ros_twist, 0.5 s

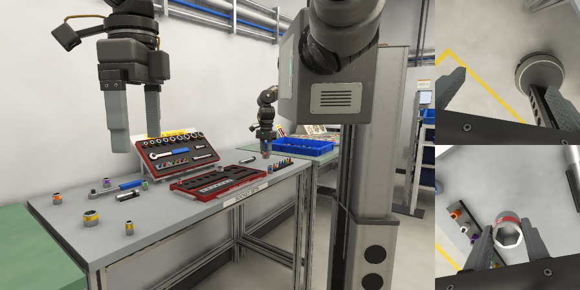R 139 -545 956, 0 0 -100, 62 -79 0, 37. L 411 469 1202, 0 0 -100, 0 -100 0, 110. Base. Camera 266 826 1255, 9 -98 -18, -100 -9 -2

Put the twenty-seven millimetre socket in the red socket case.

right_twist: {linear: {x: 0.174, y: 0.123, z: 0.031}, angular: {x: 0.00, y: -0.01, z: 0.21}}
right_gripper: {position: 0.026}
left_twist: {linear: {x: 0.000, y: 0.000, z: 0.000}, angular: {x: 0.00, y: 0.00, z: 0.00}}
left_gripper: {position: 0.110}
cmd_vel: {linear: {x: 0.000, y: 0.000}, angular: {z: 0.000}}
